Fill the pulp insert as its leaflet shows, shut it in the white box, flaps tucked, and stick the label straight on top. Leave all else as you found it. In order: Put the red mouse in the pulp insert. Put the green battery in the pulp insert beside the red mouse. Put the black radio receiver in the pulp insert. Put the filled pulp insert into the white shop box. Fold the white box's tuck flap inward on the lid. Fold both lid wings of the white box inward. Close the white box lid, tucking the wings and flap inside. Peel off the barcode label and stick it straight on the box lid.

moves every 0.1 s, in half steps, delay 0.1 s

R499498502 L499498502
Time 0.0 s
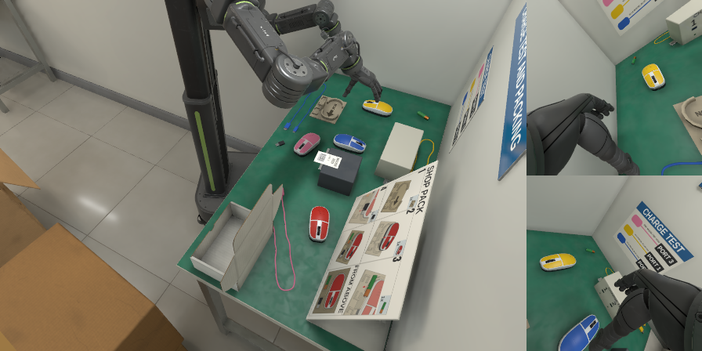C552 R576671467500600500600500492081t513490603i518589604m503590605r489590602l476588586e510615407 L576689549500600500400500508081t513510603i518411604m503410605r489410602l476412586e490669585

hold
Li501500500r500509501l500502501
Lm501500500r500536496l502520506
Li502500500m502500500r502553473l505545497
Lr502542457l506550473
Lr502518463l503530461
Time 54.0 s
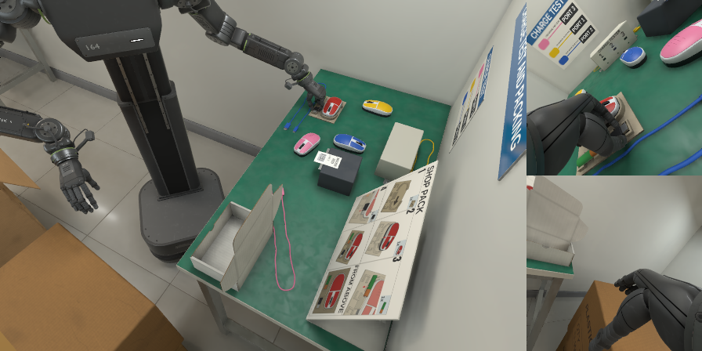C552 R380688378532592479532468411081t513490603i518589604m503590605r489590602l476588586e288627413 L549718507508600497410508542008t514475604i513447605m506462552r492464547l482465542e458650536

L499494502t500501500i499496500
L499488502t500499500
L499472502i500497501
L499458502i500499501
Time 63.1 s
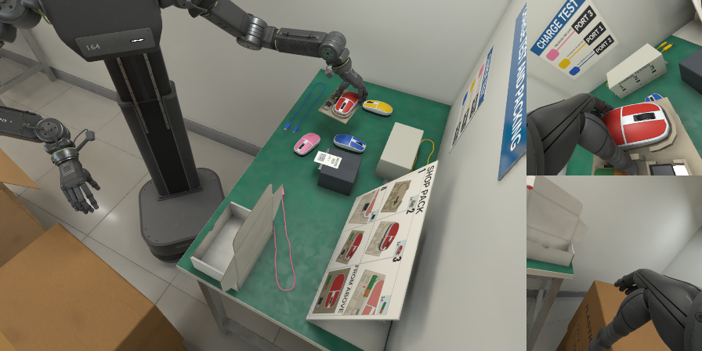C552 R380688377532592479532468411081t513490603i518589604m503590605r489590602l476588586e288627413 L571684477493600502403493523081t512508604i517414605m503411605r489413602l477419589e487647521

L492428387498520499500e573424502
L485428389499520502500e574414500
L479428390499520502500e575408493
L474426391499522502500e571404485
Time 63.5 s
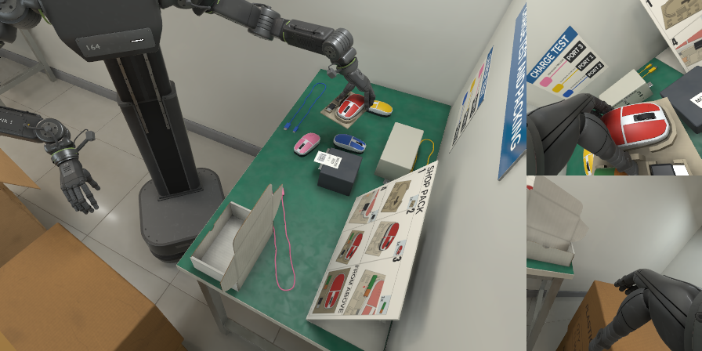C552 R380688377532592479532468411081t513490603i518589604m503590605r489590602l476588586e288627413 L570673459494600503406493533081t512508604i517414605m503411605r489413602l477419589e497637520

L468426392499522502500e566408474
L461424394499522502500e557418467
L457422396499520502500e546438457
L454420401500520500500t500473503i498513503m502511501r502505501
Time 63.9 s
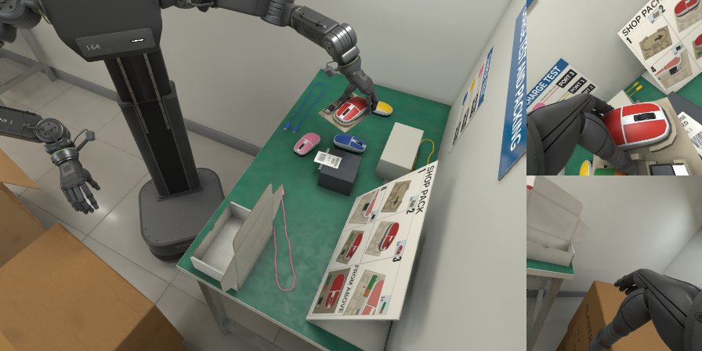C552 R380688377532592479532468411081t513490603i518589604m503590605r489590602l476588586e288627413 L565662442494600504410493544081t512508604i517414605m503411605r489413602l477419589e507623516

L450418403498520499500
L444420407498520499500
L438420409499518502500
L434420411499518502500
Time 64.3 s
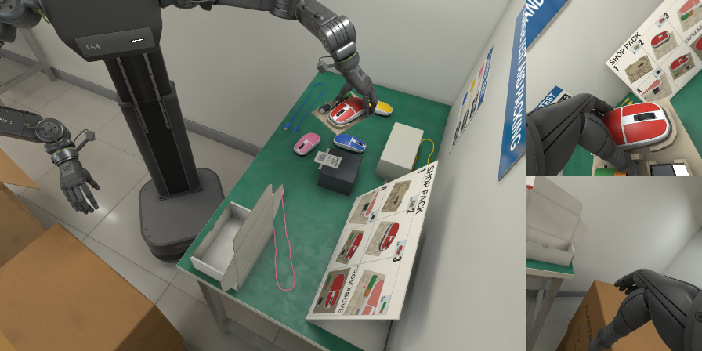C552 R380688377532592479532468411081t513490603i518589604m503590605r489590602l476588586e288627413 L558650426495600504415493553081t512508604i517414605m504412605r490413602l477419589e514614509

L430420416499516502500
L425420420499516502500e519344447
L420422426499514502500e506342445
L413424426499514502500e496360438
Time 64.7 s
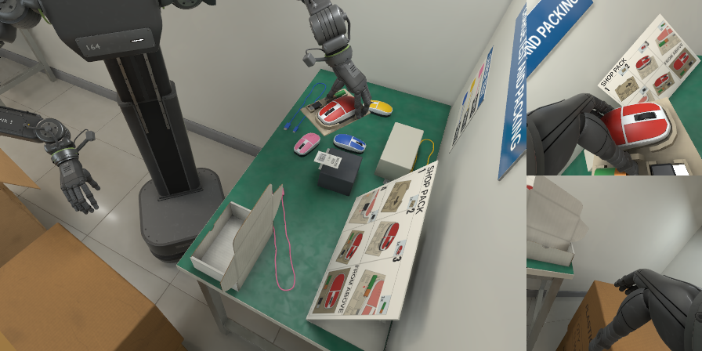C552 R380688377532592479532468411081t513490603i518589604m503590605r489590602l476588586e288627413 L547638413495600505420493560081t512508604i517414605m504412605r490413602l477419589e519594502

L407426427499512502500
L403428429499510502500
L398432432499510502500
L393434436499508502500
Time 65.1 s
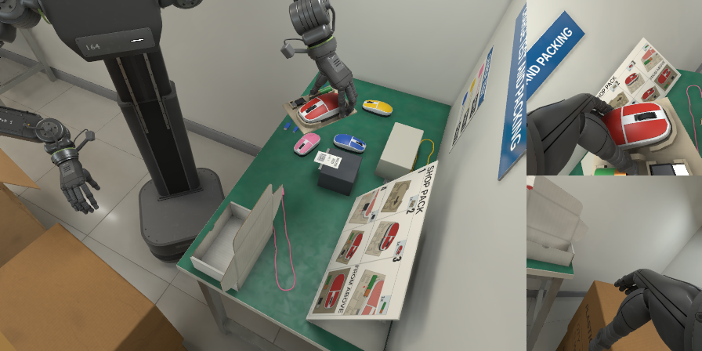C552 R380688377532592479532468411081t513490603i518589604m503590605r489590602l476588586e288627413 L534627402495600505424493565081t512508604i517414605m504412605r490413602l477419589e518574492

L391436439
L388438442497504500500
L385442447
L384446449t501473503m500510500
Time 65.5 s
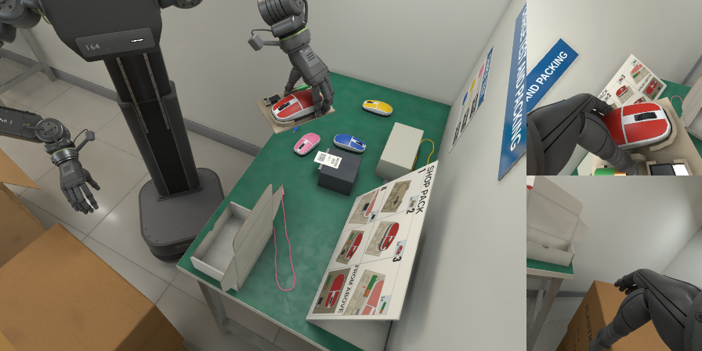C552 R380688377532592479532468411081t513490603i518589604m503590605r489590602l476588586e288627413 L517618392495600505426493567081t512508604i517414605m504412605r490413602l477419589e513561482

L381452452500498500500
L385458457
L414470469
L449484485499498502500
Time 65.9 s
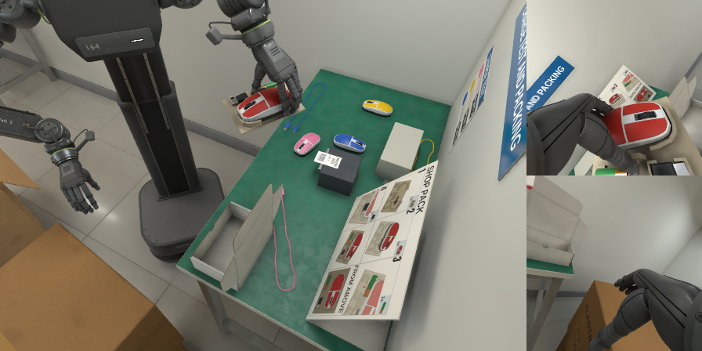C552 R380688377532592479532468411081t513490603i518589604m503590605r489590602l476588586e288627414 L500610384496600505426493567081t514508604i517414605m503412605r490413602l477419589e506551472

hold
hold
hold
Lt498473503r501505501
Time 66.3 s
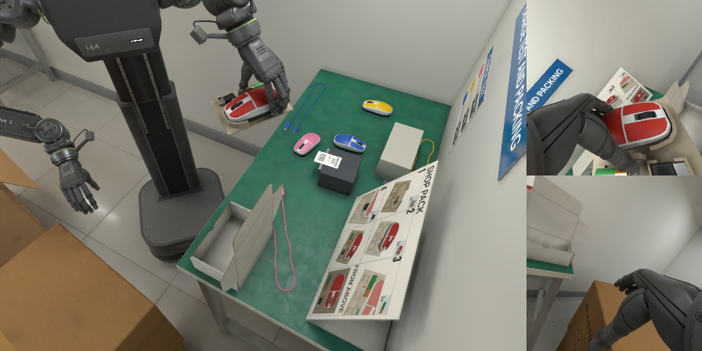C552 R380688377532592479532468411081t513490603i518589604m503590605r489590602l476588586e288627414 L496609383495600504425493566081t514508604i517414605m503412605r490413602l477419589e503548468

hold
hold
L499496502
L498496503
hold
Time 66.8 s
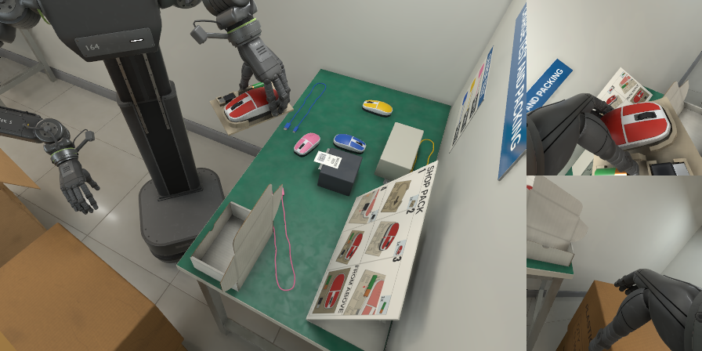C552 R380688377532592479532468411081t513490603i518589604m503590605r489590602l476588586e288627414 L495609383495600504425493566081t513508604i517414605m503412605r489413602l477419589e503548468

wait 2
R499500502
R499506502e501508498 L500506503e500510497
R499520502e501522498 L500518503e500524497
R499536502e501540498 L500536503t498473503i499512503m501511501e500542497
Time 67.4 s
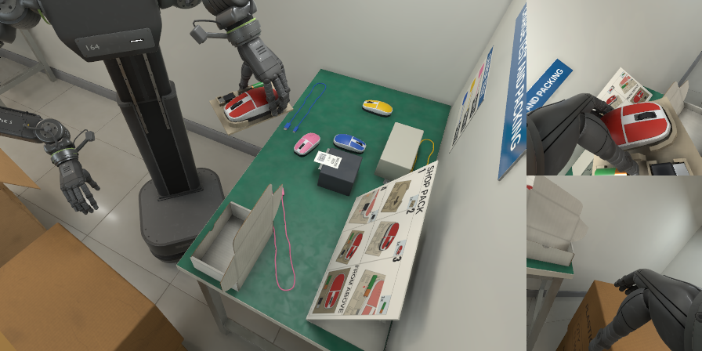C552 R380688377532592479532468411081t513490603i518589604m503590605r489590602l476588586e288627414 L495610383495600504425493566081t513508604i517414605m503412605r489413602l477419589e503548468

R499554502e500554500 L499552502e501554496
R499568502e504564501 L499566502e500562493
R500570503e504566501 L499568502e500562493
R500564503e503564500 L498564503e501560496
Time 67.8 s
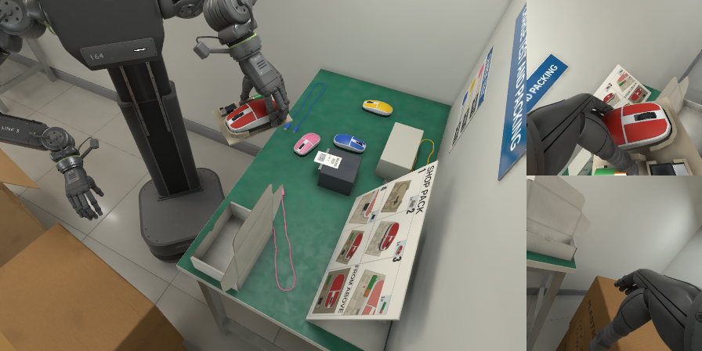C552 R380697377532592479532468411081t513490603i518589604m503590605r489590602l476588586e288634414 L495618383495600504425493566081t512508604i517414605m503412605r489413602l477419589e503555468

R500558503e501560498 L499558504e500560497
R499558502e501560498 L499558504e500560497
R499556502e500558500 L499556504e500560497
R499556502e500558500 L499554502e498558496
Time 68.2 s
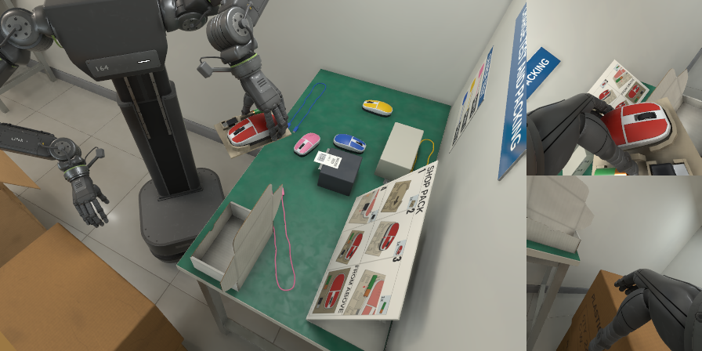C552 R380706377532592479532468411081t513490603i518589604m503590605r489590602l476588586e288644414 L495628383495600504425493566081t512508604i517414605m503412605r489413602l477419589e504565468

R499556502e500558500 L499556502e498558496
R499556502e501558498 L499556502e498558496
R499550502e500556497 L499548502e498558499
R499536502e497544498 L500534503e498548499
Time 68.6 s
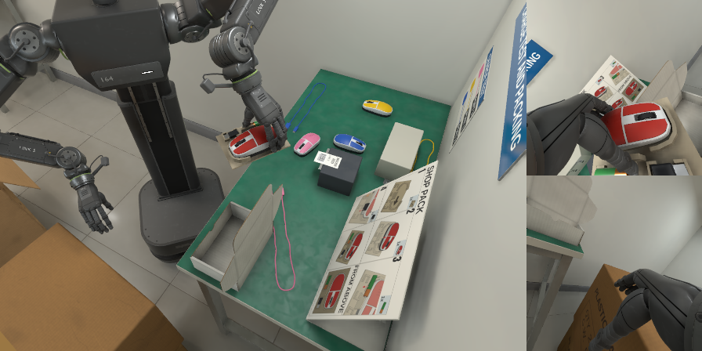C552 R380715377532592479532468411081t513490603i518589604m503590605r489590602l476588586e288653414 L495637383495600504425493566081t512508604i517414605m503412605r489413602l477419589e503574468

hold
hold
hold
L498500503
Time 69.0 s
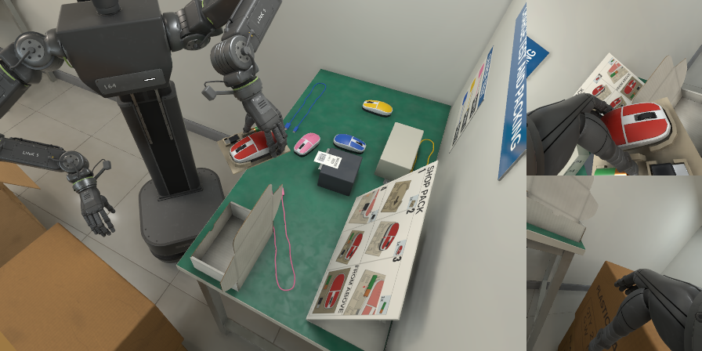C552 R380719377532592479532468411081t513490603i518589604m503590605r489590602l476588586e288658414 L496640383495600504425493566081t512508604i517414605m503412605r489413602l477419589e503580469

Lt500474503r501506501
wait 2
L507522528500514500500
L515544553502528501500
R500500503 L523564574502540501500
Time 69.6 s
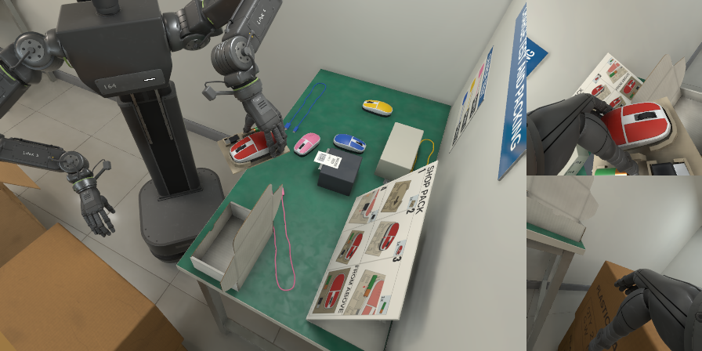C552 R380719377532592479532468411081t513490603i518589604m503590605r489590602l476588586e288658414 L496642384495600504427493569081t513508604i517414605m503412605r489413602l477419589e504580469

L524574585502546501500
L521576585500548500500
L518576583500548500500
L516576579500548500500
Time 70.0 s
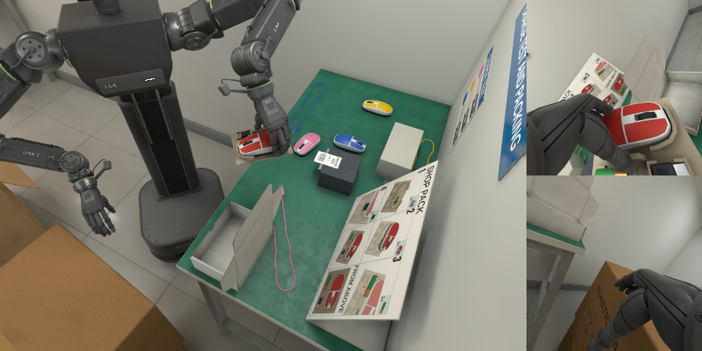C552 R380719377532592479532468411081t513490603i518589604m503590605r489590602l476588586e288659414 L500653397496600506446493584081t513508604i517414605m503412605r489413602l477419589e513592483

L513576577500548500500
L508576573502546501500
L502576568502546501500e493730574
L492580564502544501500e472696564
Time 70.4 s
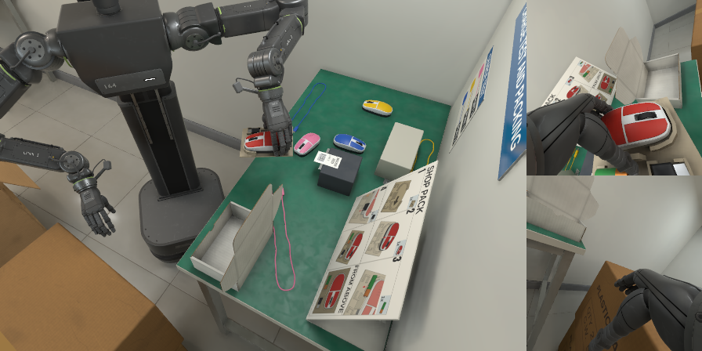C552 R380719377532592479532468411081t513490603i518589604m503590605r489590602l476588586e288659414 L503665409498600506468493595081t513508604i517414605m503412605r489413602l477419589e519617499

L489582562500542500500e461638563
L478586553501538498500
L464584543501534498500
L446578520501526498500
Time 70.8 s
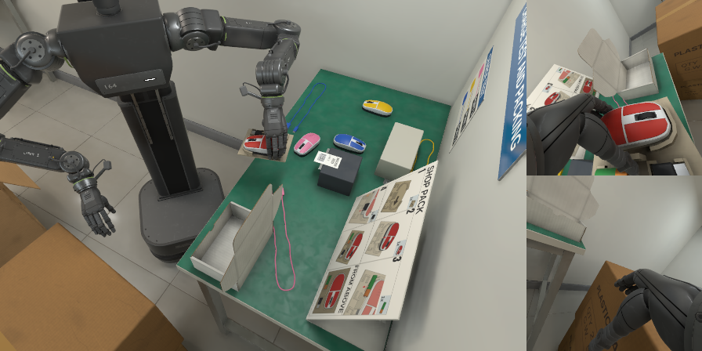C552 R380719377532592479532468411081t513490603i518589604m503590605r489590602l476588586e288659414 L501678417499600507491493599081t513508604i517414605m503412605r489413602l477419589e514644509

L432568497500518500500
L423550476e522470454
L426532463e526474435
L437508451502498501500
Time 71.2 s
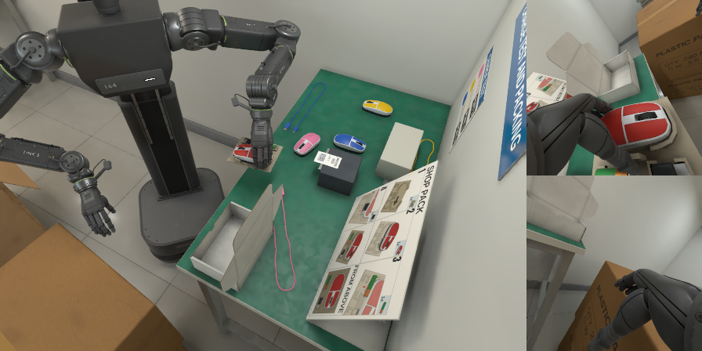C552 R380719377532592479532468411081t513490603i518589604m503590605r489590602l476588586e288659413 L491689417500600507501493600081t513508604i517414605m503412605r489413602l477419589e514645509

L450488440500492500500
L464472434500486500500e493568408
L475464432500480500500e491556404
L485466437500474500500e494534411
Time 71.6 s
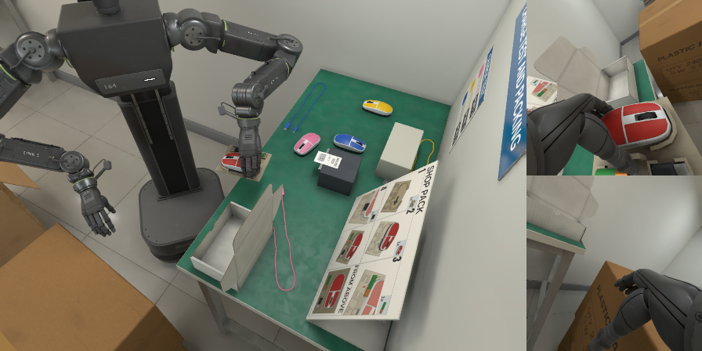C552 R380719377532592479532468411081t513490603i518589604m503590605r489590602l476588586e288659413 L483688408500600508496492600081t513508604i517414605m503412605r489413602l477419589e515651497

L488472442500468500500e502506420
L491478448498466499500i499511502m500511501e509478427
L494484454498464499500e514454431
L495490459498462499500e514440433
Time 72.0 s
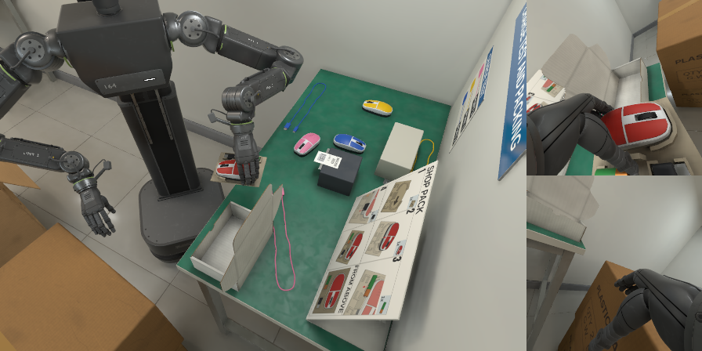C552 R380719377532592479532468411081t513490603i518589604m503590605r489590602l476588586e288659414 L481684398498600508480492598081t513508604i517414605m503412605r489414602l477419589e515654484

L497494460500462500500e515432436
L494498461499462502500e510426436
L494498461499462502500e504424431
L494500461498460499500e499420427
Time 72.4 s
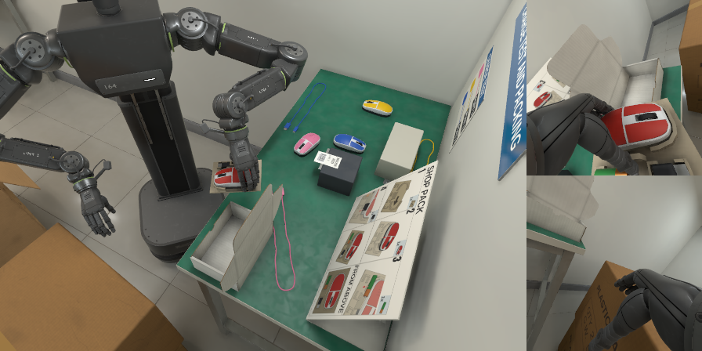C552 R380719377532592479532468411081t513490603i518589604m503590605r489590602l476588586e288659414 L480683392497600507461492592081t513508604i517415605m503412606r489414602l477419589e517644474

L494502461498458499500e491416421
L494502461500456497500e485416419
L492502460500456500500e477418416
L494502458501454498500e467422416
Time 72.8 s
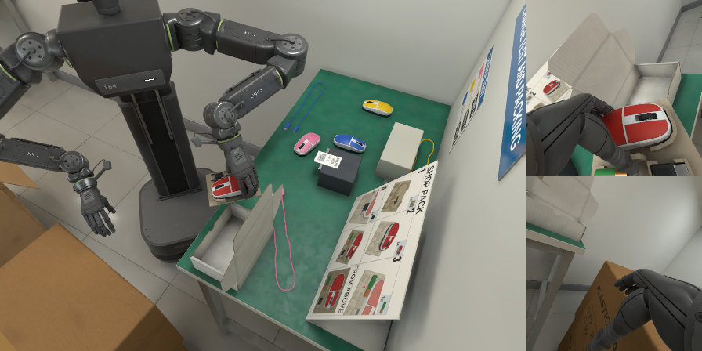C552 R380719377532592479532468411081t513490603i518589604m503590605r489590602l476588586e288659414 L479684385495600506441492581081t513508604i517415605m503412606r489414602l477419589e516632462

L492504457500452500500e460426416
L492504457500452497500e453432416
L492504457500452497500e448442419
L490504456500452497500e442450420
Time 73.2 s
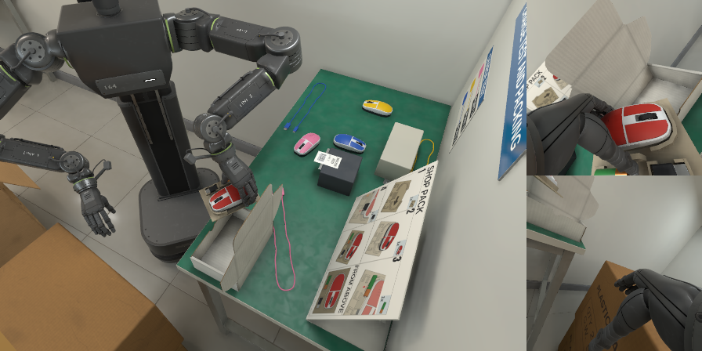C552 R380719377532592479532468411081t513490603i518589604m503590605r489590602l476588586e288659414 L477686378494600505423492563081t513508604i517415605m503412606r489414602l477419589e511621449

L489506454498452499500e437458421
L489506454498452499500e435462427
L488506456498452499500t498474503i499510502m501511501r502506501e431470429
L488506456500450500500e428478432
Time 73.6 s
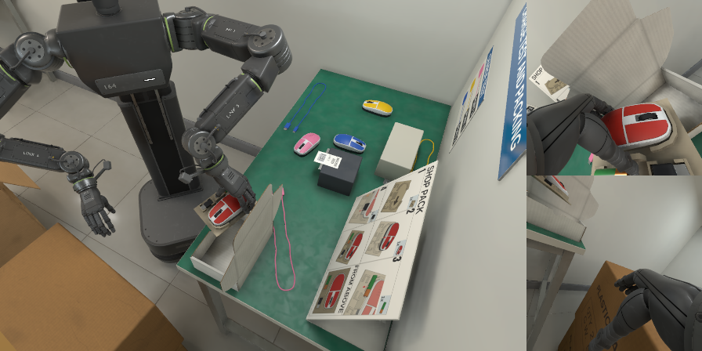C552 R380719377532592479532468411081t513490603i518589604m503590605r489590602l476588586e288659414 L476687371493600504409492541081t513508604i517415605m503412606r489414602l477419589e502613437

L488506456500450500500e426484435
L488508456500450500500e422490437
L488508459498454499500e423494443
L491504468498466499500e438496456
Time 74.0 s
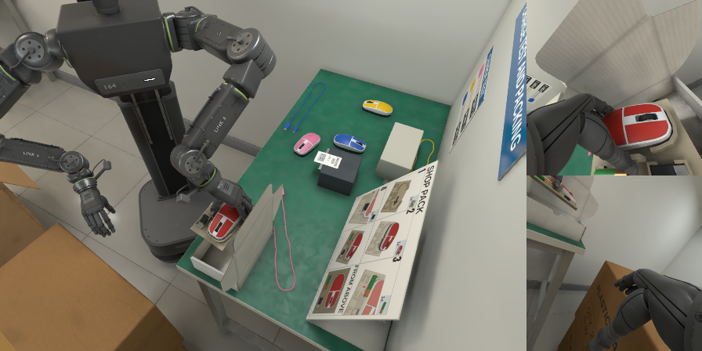C552 R380719377532592479532468411081t513490603i518589604m503590605r489590602l476588586e288659414 L474689364493600502402492515081t512508604i517415605m503412606r489414602l477419589e490610427

Le459492475
hold
hold
hold
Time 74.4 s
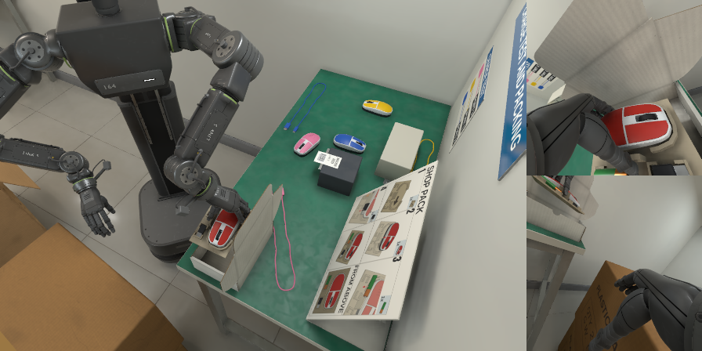C552 R380719377532592479532468411081t513490603i518589604m503590605r489590602l476588586e288659414 L473689360493600501400493504081t512508604i517415605m503412606r489414602l477419589e483609422

hold
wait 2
L515510496500504500500e495502496
L530522490500506500500
L539536484500508500500
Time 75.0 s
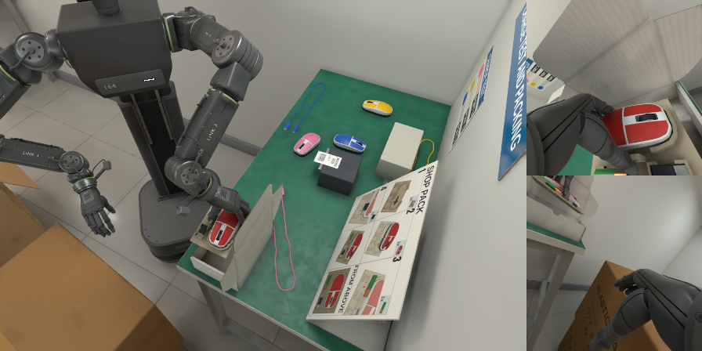C552 R380719377532592479532468411081t513490603i518589604m503590605r489590602l476588586e288659414 L474690360493600501400493505081t512508604i517415605m503412606r489414602l477419589e482609422

L539544484
L528556489
L516568495497504500500t500474503i499509502
L507576500
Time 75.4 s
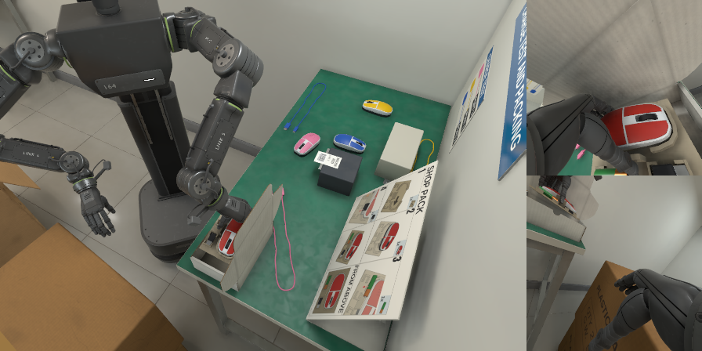C552 R380719377532592479532468411081t513490603i518589604m503590605r489590602l476588586e288659414 L479697357493600502401493508081t512508604i517415605m503412606r489414602l477419589e482613421

L503578502e485554484
L502574504500500500500e482550487
L500566503
L500556503
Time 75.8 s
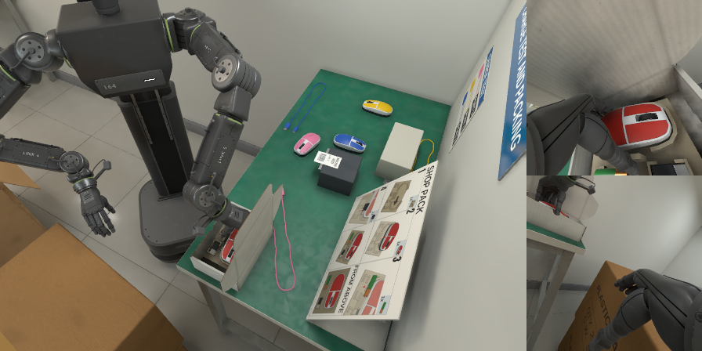C552 R380719377532592479532468411081t513490603i518589604m503590605r489590602l476588586e288659414 L480710357493600501401493509081t513508604i517415605m503412606r489414602l477419589e481621419

L500544503
L500528503
hold
L500504503
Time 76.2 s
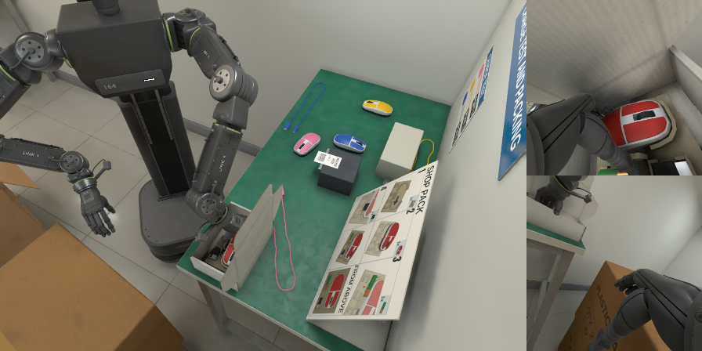C552 R380719377532592479532468411081t513490603i518589604m503590605r489590602l476588586e288659414 L480716357493600501401493509081t513508604i517415605m503413606r490414602l477419589e479627418

hold
hold
Lt500487502i499504501m501505500r500503501
Lt500499500i500499500m500500501r500500501
Lt500501500m500499500r500499500l500499500
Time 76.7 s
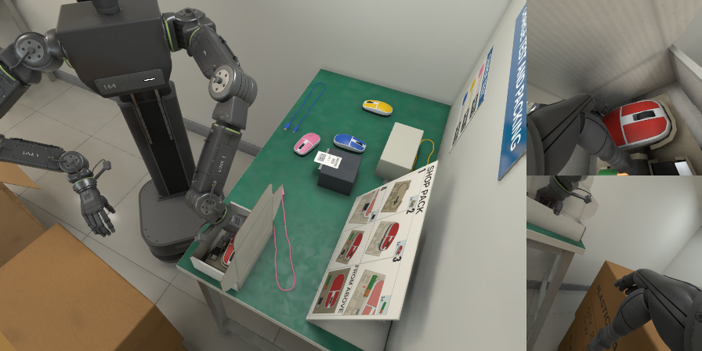C552 R380719377532592479532468411081t513490603i518589604m503590605r489590602l476588586e288659414 L480716357494600501401494509081t513508604i517414605m503412606r490414602l477419589e479627418

L500502503t500501500i500498499m500498499r500498500l500498499
Lt500501500i500498499m500498498r500498500
Li500498499m500498499r500498500l500498499
L500496503i500497499m500499500
L500492503t501499500m500501501
L500482503i500497499
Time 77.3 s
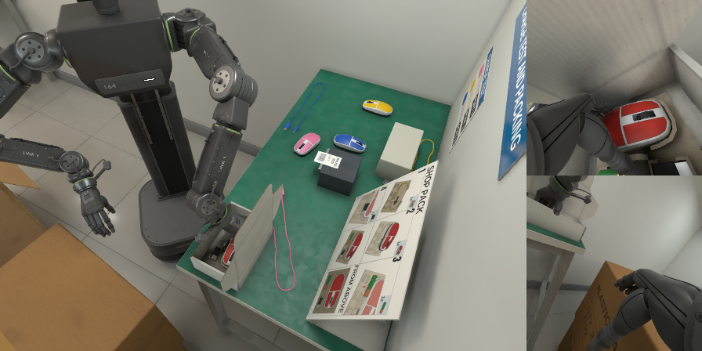C552 R380719377532592479532468411081t513490603i518589604m503590605r489590602l476588586e288659414 L480717357493600501401493509081t512512603i517413605m503409605r489411602l477416588e479627418

L500468503i500499500
L500448503t500502500r500498499l500498499
L500424503m500499500l500495497
L500406503t500501500
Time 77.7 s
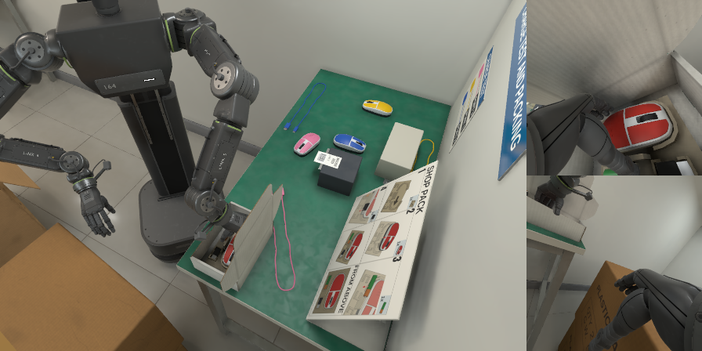C552 R380719377532592479532468411081t513490603i518589604m503590605r489590602l476588586e288659414 L480713357493600501401493509081t513511603i517411604m503411605r489410602l477416588e480624418

L499394502i501499500m500499499
L502390501t500499500
L500388503
L500404503l499498499
